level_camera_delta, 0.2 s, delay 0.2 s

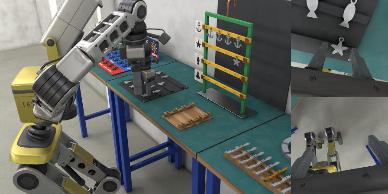R -45 411 889, 0 100 0, 4 0 -100, 110. L -38 716 1435, 0 100 0, 55 0 -84, 45. Base. Camera 1530, -2 46 89, 100 5 0

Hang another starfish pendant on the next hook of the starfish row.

L500512500 B500500500
